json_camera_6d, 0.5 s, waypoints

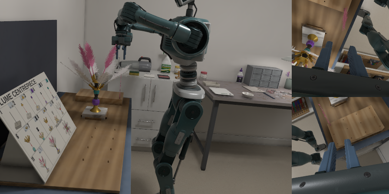R -169 -338 1706, -19 88 -43, -98 -15 13, 18. L -151 -237 1493, -4 100 9, 99 3 13, 32. Base. Camera 548, 11 -95 -30
{"right": {"position": [-0.169, -0.338, 1.706], "rotation": [-0.050, -0.450, -0.892, -0.980, -0.148, 0.130], "gripper": 0.018}, "left": {"position": [-0.151, -0.237, 1.493], "rotation": [-0.130, -0.095, 0.987, 0.991, 0.029, 0.133], "gripper": 0.032}, "base": [0.000, 0.000, 0.000]}

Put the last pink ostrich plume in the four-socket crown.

{"right": {"position": [-0.169, -0.339, 1.705], "rotation": [-0.050, -0.450, -0.892, -0.980, -0.148, 0.130], "gripper": 0.018}, "left": {"position": [-0.149, -0.132, 1.532], "rotation": [-0.056, -0.098, 0.994, 0.994, 0.089, 0.065], "gripper": 0.032}, "base": [0.000, 0.000, 0.000]}
